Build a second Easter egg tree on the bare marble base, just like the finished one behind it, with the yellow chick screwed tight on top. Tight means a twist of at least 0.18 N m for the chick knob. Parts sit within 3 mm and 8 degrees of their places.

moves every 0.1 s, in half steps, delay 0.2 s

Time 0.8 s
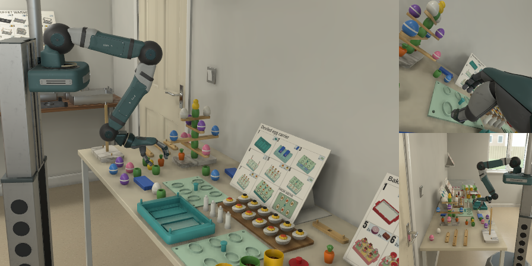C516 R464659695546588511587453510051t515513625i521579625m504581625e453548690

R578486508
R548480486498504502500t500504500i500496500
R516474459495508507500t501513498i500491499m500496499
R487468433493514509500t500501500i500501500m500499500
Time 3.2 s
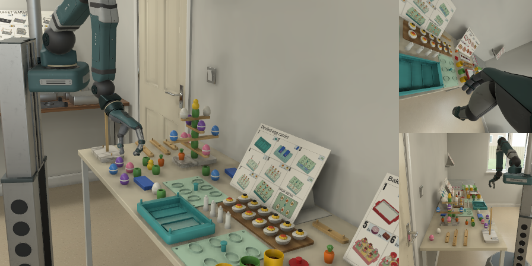C516 R444618600495595469589490455044t515517624i521576625m504576625e418483628

R448460403497516509500
R448462403497516507500
R448462403499516506500
R448462403499516506500
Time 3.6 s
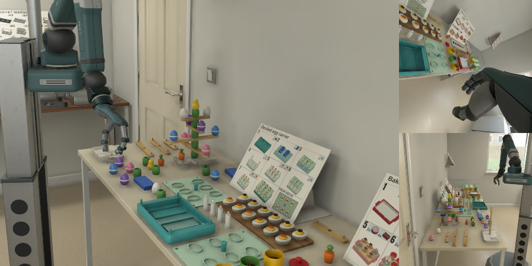C516 R433610579486594468583494445044t515517624i521576625m504576625e405476625

R448460405499516506500
R448460405499514504500
R447462405499514504500
R446462403500514502500
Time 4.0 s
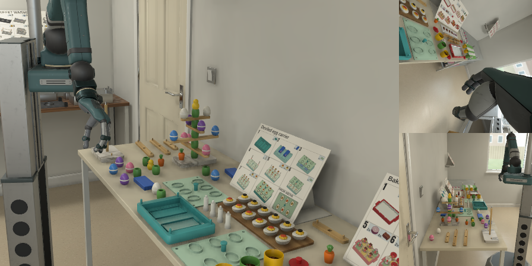C516 R423602559479593470577497436044t515517624i521576625m504576625e395472624

R448462403500514502500
R448462405500514502500
R447462407500514502500
R447462405500514500500
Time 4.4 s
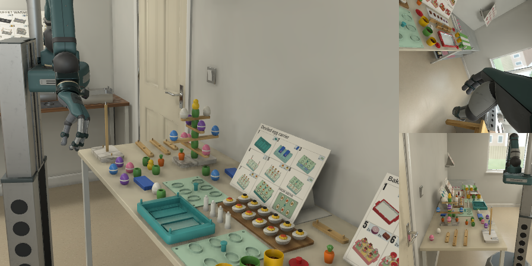C516 R412594539474593473570499428044t515517624i521576625m504576625e389472621

R448462405500514500500
R448462405500514500500
R448460405500514500500
R447462407500514498500
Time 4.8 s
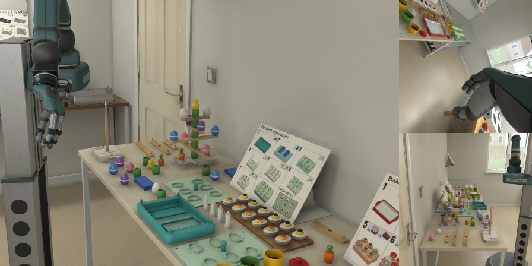C516 R401586519471593477562500421044t515517624i521576625m504576625e383476616

R449462407500512498500
R449462409500512498500
R449464411500512498500
R458470426500510498500
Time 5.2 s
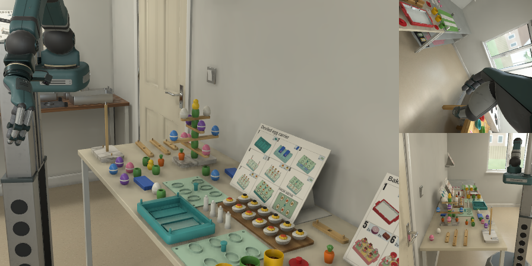C516 R391577499470593481554500416044t515517624i521576625m504576625e379483609

R469476444500506498500
R483486468500504500500
R492494489
hold
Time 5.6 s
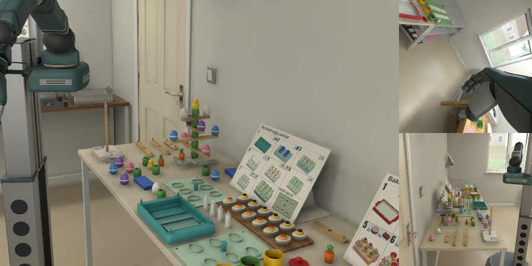C516 R383572484470594484548501412044t515517624i521576625m504576625e376494601

R500500502498500500500
R500500500
hold
hold
